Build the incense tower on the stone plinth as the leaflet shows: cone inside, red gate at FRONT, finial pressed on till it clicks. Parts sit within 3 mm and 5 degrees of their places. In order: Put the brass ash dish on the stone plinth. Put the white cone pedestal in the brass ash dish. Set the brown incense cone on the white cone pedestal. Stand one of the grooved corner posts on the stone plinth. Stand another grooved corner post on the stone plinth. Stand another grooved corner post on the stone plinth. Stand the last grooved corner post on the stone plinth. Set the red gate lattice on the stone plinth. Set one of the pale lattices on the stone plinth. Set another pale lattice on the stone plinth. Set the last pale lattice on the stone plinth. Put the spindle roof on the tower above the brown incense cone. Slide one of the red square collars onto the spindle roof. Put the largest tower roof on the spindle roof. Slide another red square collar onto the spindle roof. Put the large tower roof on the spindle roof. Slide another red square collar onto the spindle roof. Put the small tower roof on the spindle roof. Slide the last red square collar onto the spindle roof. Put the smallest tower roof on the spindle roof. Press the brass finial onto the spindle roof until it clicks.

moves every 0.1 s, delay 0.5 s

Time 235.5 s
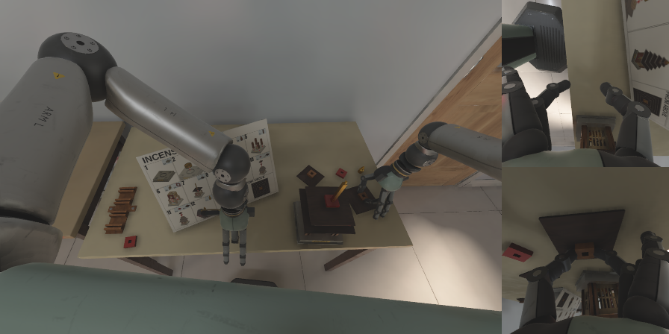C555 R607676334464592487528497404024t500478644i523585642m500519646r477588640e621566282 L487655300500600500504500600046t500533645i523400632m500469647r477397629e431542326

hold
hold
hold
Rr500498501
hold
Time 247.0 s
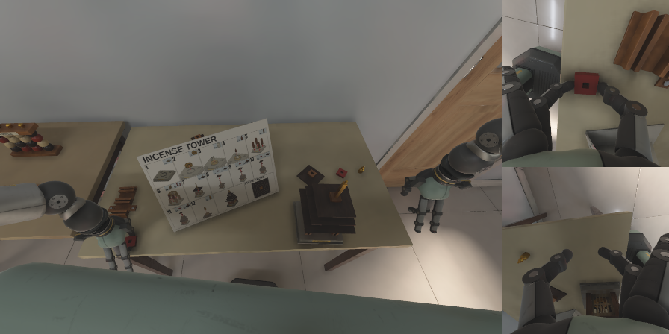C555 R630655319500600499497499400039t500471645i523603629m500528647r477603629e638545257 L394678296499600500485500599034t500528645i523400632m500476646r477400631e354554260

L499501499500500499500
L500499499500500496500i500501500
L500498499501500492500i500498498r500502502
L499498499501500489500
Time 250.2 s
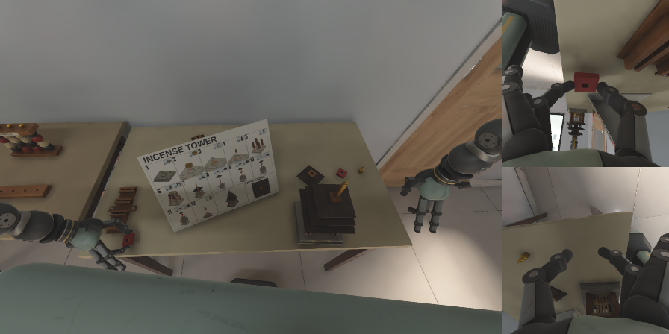C555 R630655319500600499497499400039t500471645i523603629m500528647r477603629e638546257 L393674296556582507486502599033t500527645i523408637m500476646r477407636e352551246

L503456500
L509447502
L526453507500501501500
L543463513500502502500
L553472517499502503500
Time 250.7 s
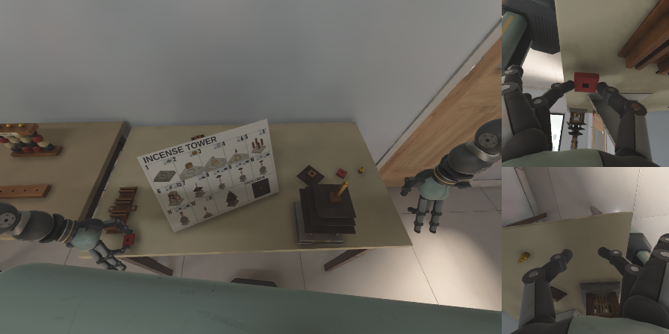C555 R630655319500600499497499400039t500471645i523603629m500528647r477603629e638546257 L394672296557582507486502599033t500527645i523408637m500476646r477407636e352550244

L557478518499502503500
L558481518500502502500
L557481516500502502500
L558481516500502503500
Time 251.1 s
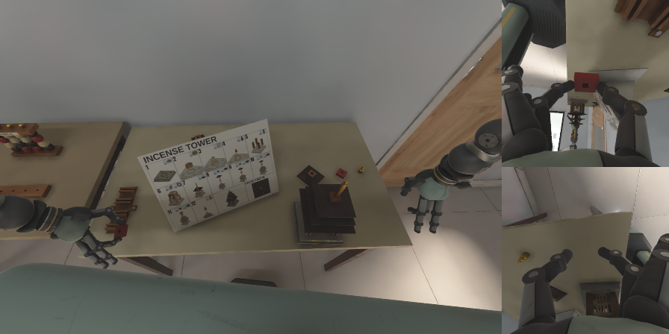C555 R630655320500600499497499400039t500471645i523603629m500528647r477603629e638546257 L399652298556583507486501599033t500527645i523408637m500476646r477407636e352546233

L559481517500502503500
L557481517500501502500
L558480517500501502500e522503567
L557480516500502503500e530497570
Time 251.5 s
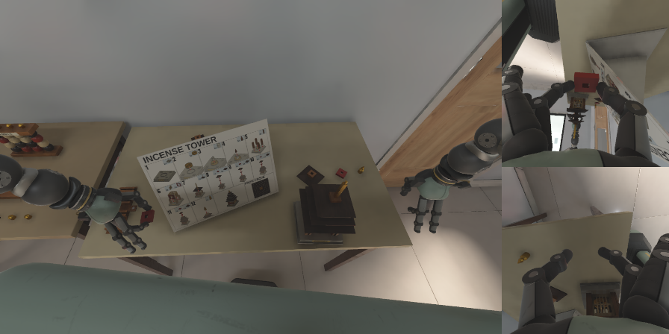C555 R630656319500600499497499400039t500471645i523603629m500528647r477603629e638546257 L423642305552585505489501599033t500527645i523408637m500476646r477407636e352548243

L557480514500502503500
L558481510500502503500
L559480505500502503500
L559479500501501503500
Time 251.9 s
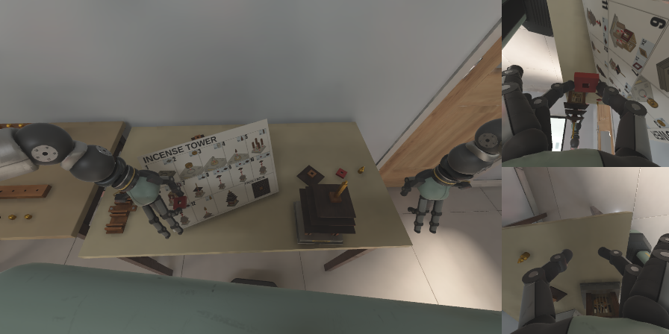C555 R630655319500600499497499400039t500471645i523603629m500528647r477603629e638546257 L448634313548587504491500600033t500527645i523408637m500476646r477407636e356552266

L560479496501501503500e559484549
L560480494500502502500e565482541
L560480494500502503500
L558480494500502503500
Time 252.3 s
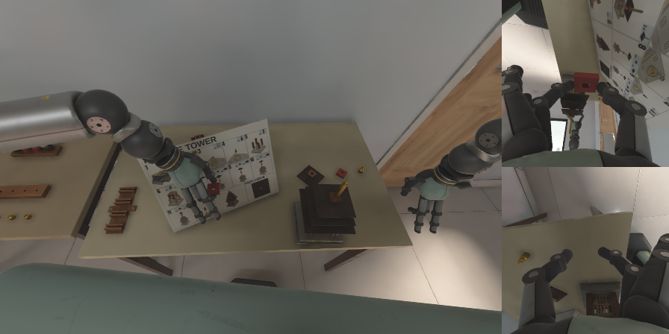C555 R630655319500600499497499400039t500471645i523603629m500528647r477603629e638546256 L474625319544590503494500600033t500527645i523408637m500476646r477407636e372550295

L559479493500502502500
L558480493501502502500
L559479493501502503500e570478506
L558479493500502503500e568472498
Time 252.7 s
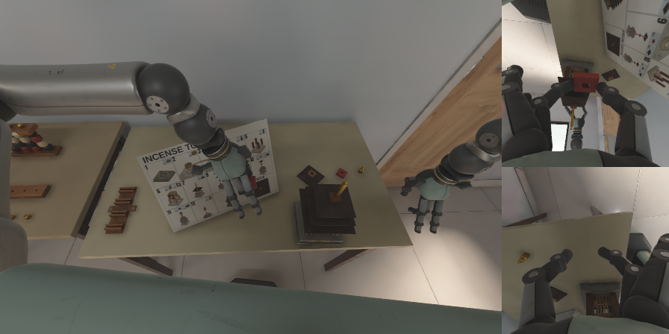C555 R630655319500600499497499400039t500471645i523603629m500528647r477603629e638546256 L500617318540591502496499600033t500527645i523408637m500476646r477407636e398544316

L557480494500501502500e562469491
L553485494501501502500e558478488
L544492495501502502500e551488487
L525504497
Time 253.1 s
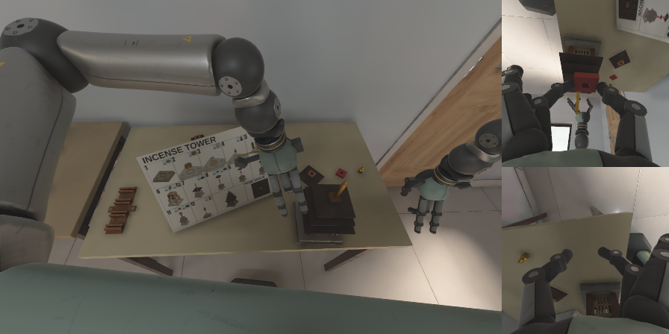C555 R630656319500600499497499400039t500471645i523603629m500528647r477603629e638546256 L526608316537593501499499600033t500527645i523408637m500476646r477407636e427536325

L507512499
L498511499
hold
hold
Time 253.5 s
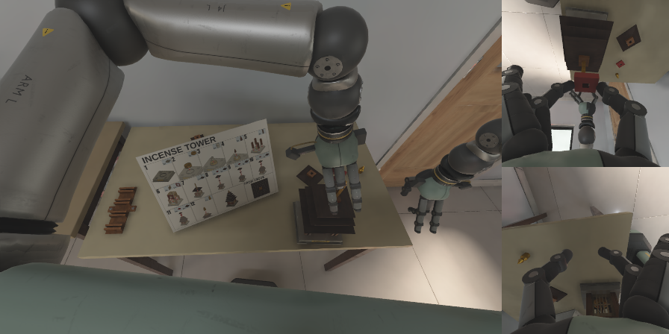C555 R629655319500600499497499400039t500471645i523603629m500528647r477603629e637545256 L551601314532595501502499600033t500527645i523408637m500476646r477407636e455524322

hold
hold
hold
L497499500
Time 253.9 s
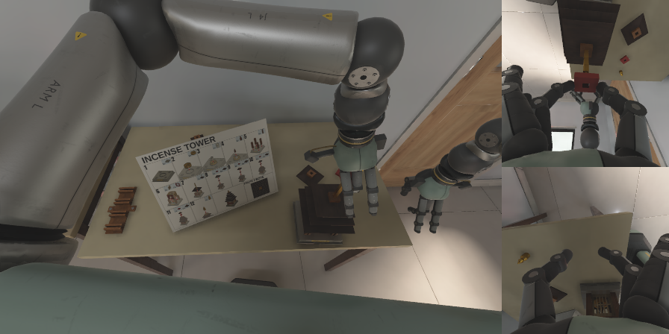C555 R629655319500600499497499400039t500471645i523603629m500528647r477603629e637545256 L558604313531595501503499600033t500527645i523408637m500476646r477407636e462525320

hold
L497499499
hold
hold
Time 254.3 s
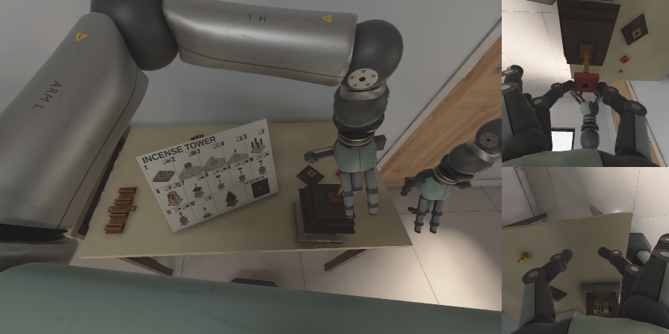C555 R629655319500600499497499400039t500471645i523603629m500528647r477603629e637545256 L558604313531595501503498600033t500527645i523408637m500476646r477407636e462525320

hold
L499502498
L499505498499499501500
L499506498
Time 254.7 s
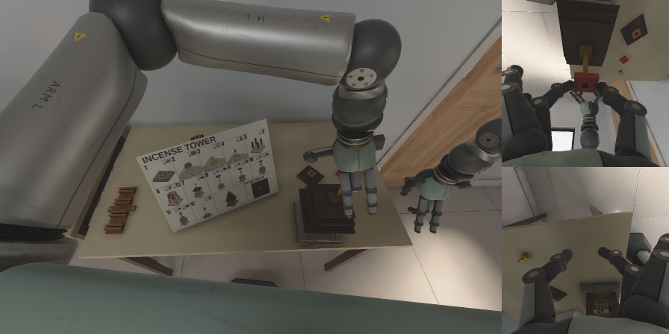C555 R629655319500600499497499400039t500471645i523603629m500528647r477603629e638545256 L557604313531595501503498600033t500527645i523408637m500476646r477407636e462525320

L499504499
L499503499
L498502499
L498501499
L499501499
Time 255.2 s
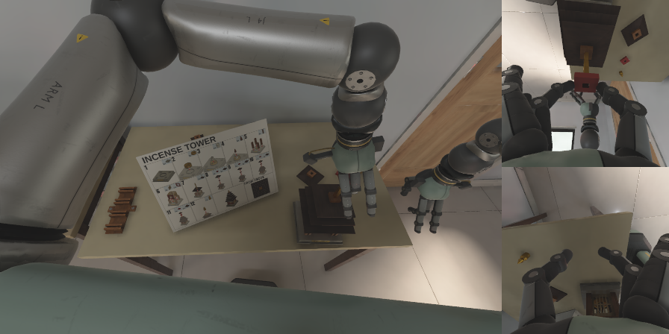C555 R629655319500600499497499400039t500471645i523603629m500528647r477603629e638545256 L557605313531595500502499600033t500527645i523408637m500476646r477407636e463526320

L499502499
hold
L499500499
hold
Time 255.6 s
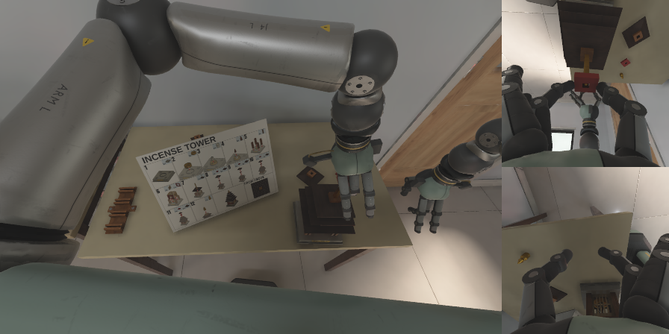C555 R629655319500600499497499400039t500471645i523603629m500528647r477603629e637545256 L557607313530595500502499600033t500527645i523408637m500476646r477407636e463527320

hold
L498508499500500499500
L498518499500501498500
L497524499500501496500
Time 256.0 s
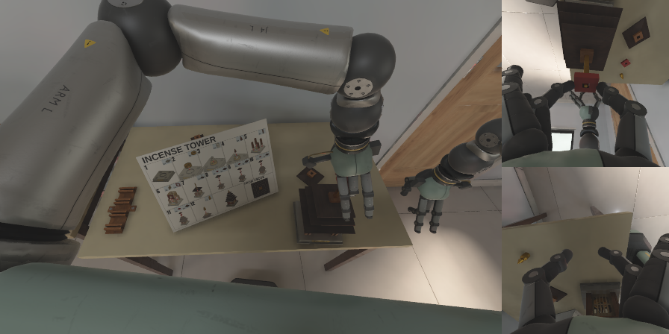C555 R629655319500600499497499400039t500471645i523603629m500528647r477603629e637545256 L557608313530595500502499600033t500527645i523408637m500476646r477407636e463528320

L497525500500500494500
L497525499500500494500
L498522499500500494500
L498517499500500496500
L498511499500500497500
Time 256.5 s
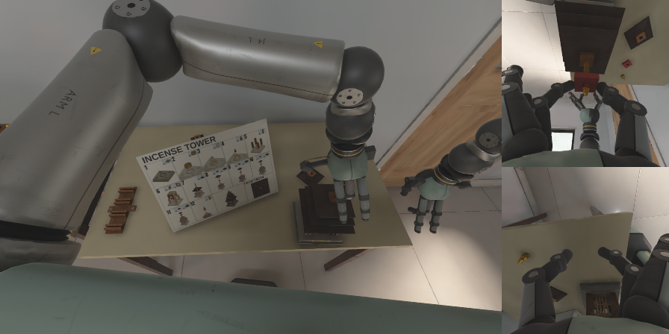C555 R629655319500600499497499400039t500471645i523603629m500528647r477603629e637545256 L557613313532595500503499600033t500527645i523408637m500476646r477407636e462531321

hold
L498501499
hold
hold
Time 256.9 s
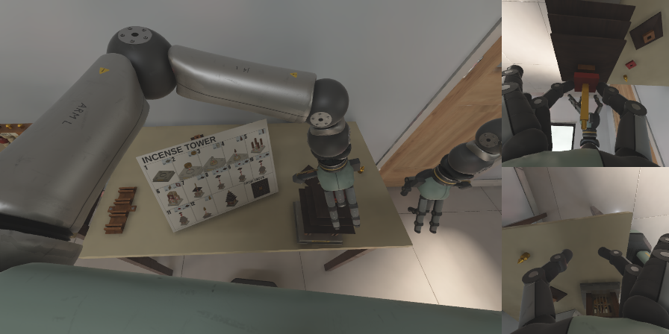C555 R629655319500600499497499400039t500471645i523603629m500528647r477603629e638545256 L557624313540592499503500600033t500526645i523408637m500476646r477407636e457540324

Lm500503500
Lt500499500m500501500
Lt500501500m500499500
hold
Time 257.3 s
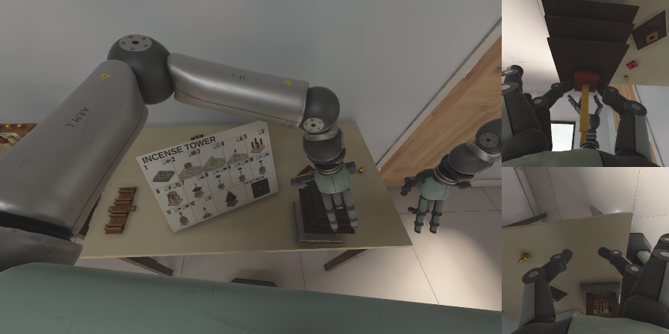C555 R629655319500600499497499400039t500471645i523603629m500528647r477603629e638545256 L557626313542591499503500600033t500526645i523408637m500476646r477407636e456543325

Lt500502500m500499500
Lm500499500
Lt500503500m500497500
Lt500505500i500497498m500494500r500497498
Li500493496m500495500r500494496
Li500493495r500493495
Li500493495r500494496
Lr500495496
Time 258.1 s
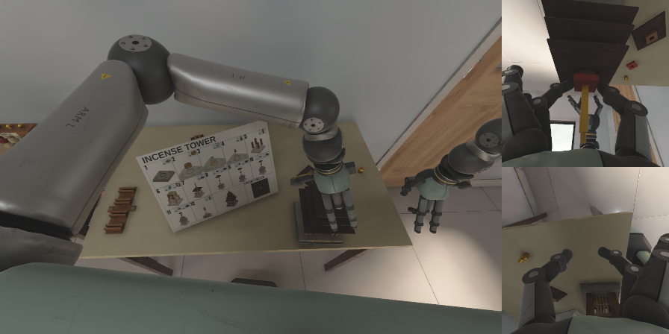C555 R629655319500600499497499400039t500471645i523603629m500528647r477603629e638545256 L557626313541591499503500600036t500528645i523408637m500474647r477407636e456543325

hold
Li500499499
Lr500498498
hold
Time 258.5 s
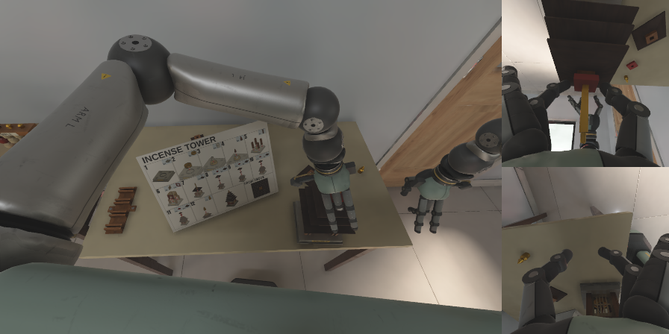C555 R629655319500600499497499400039t500471645i523603629m500528647r477603629e638545256 L557626313541591499503500600046t500532645i523401632m500469647r477402633e456543325

Li500498498
R498497500t500498500m500502500 L498497499
R495489504500502500500t500497500m500503500 L495491499
R490481511500504500500 L491483499r500497497
R478484527500509500500 L485478500
